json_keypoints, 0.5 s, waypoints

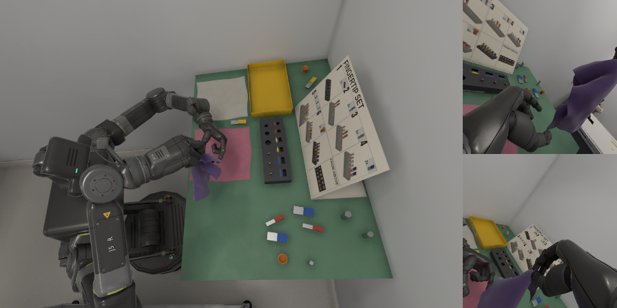R 526 -65 347, 38 17 -91, 83 37 41, 0, tips 16 42 122, 23 56 124, 6 55 124, -10 42 56, -22 42 51. L 537 23 145, -42 -88 -21, -90 43 0, 25, tips 15 -19 124, 15 -75 126, 6 -44 75, -10 -40 66, -21 -39 59. Base. Camera 641 -347 846, -4 46 -89, 97 -20 -14
{"right": {"points": [481.0, -84.8, 455.9, 518.0, -68.4, 342.5, 534.7, -61.0, 350.7], "thumb": [16.0, 42.2, 121.8], "index": [23.4, 55.6, 123.9], "middle": [6.4, 55.5, 123.9], "ring": [-10.5, 42.4, 56.1], "little": [-21.9, 41.9, 51.1]}, "left": {"points": [587.1, 129.2, 169.6, 516.1, 33.0, 144.7, 557.1, 13.5, 144.6], "thumb": [15.1, -18.9, 124.4], "index": [15.1, -75.0, 125.5], "middle": [6.1, -43.6, 74.5], "ring": [-9.9, -39.9, 66.1], "little": [-21.4, -38.6, 59.2]}, "base": [0.0, 0.0, 0.000]}

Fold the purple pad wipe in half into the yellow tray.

{"right": {"points": [480.9, -84.9, 455.8, 518.1, -68.5, 342.5, 534.7, -61.2, 350.8], "thumb": [16.3, 52.0, 117.8], "index": [22.5, 51.4, 122.2], "middle": [5.5, 50.8, 122.0], "ring": [-10.2, 42.3, 56.2], "little": [-21.5, 41.8, 51.1]}, "left": {"points": [577.2, 96.4, 155.6, 506.2, 0.2, 130.6, 547.4, -19.3, 130.4], "thumb": [15.0, -18.9, 124.3], "middle": [6.1, -43.7, 74.7], "ring": [-10.0, -39.9, 65.9], "little": [-21.0, -39.1, 59.7]}}
